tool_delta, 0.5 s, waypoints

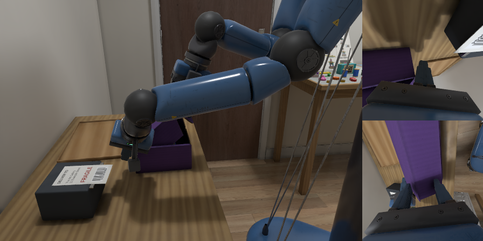R -14 245 680, -38 93 -4, 92 38 9, 57. L -159 353 627, -34 78 53, -93 -34 -9, 0. Base. Camera 1211, -1 38 92, 100 3 0

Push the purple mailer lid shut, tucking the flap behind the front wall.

R500500540486500500500 L501500500 B500500500
